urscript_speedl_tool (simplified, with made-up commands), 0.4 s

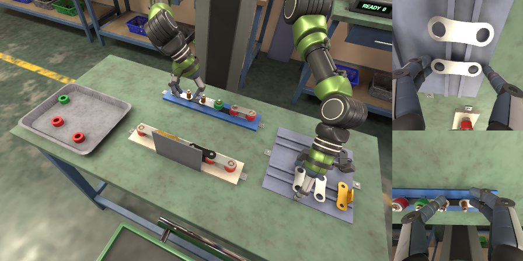R -22 510 572, 1 100 0, -95 1 32, 44, tips 0 -31 145, 12 30 146, -12 29 146. L 320 576 278, 1 100 2, -40 2 -92, 97, tips 0 58 145, 12 -57 147, -12 -57 147. Base. Camera 1439, 2 78 62, 100 -2 0

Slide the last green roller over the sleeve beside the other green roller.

right: speedl(in_tool([0.082, 0.180, 0.012, 0.00, 0.00, 0.69]), a=5)
right: rq_move(167)
right: set_thumb([0.000, 0.000, 0.000])
right: set_index([0.000, 0.000, 0.000])
right: set_middle([0.000, 0.000, 0.000])
left: speedl(in_tool([0.000, 0.000, 0.000, 0.00, 0.00, 0.00]), a=5)
left: rq_move(57)
left: set_thumb([0.000, 0.000, 0.000])
left: set_index([0.000, 0.000, 0.000])
left: set_middle([0.000, 0.000, 0.000])
set_base([0.000, 0.000, 0.000])
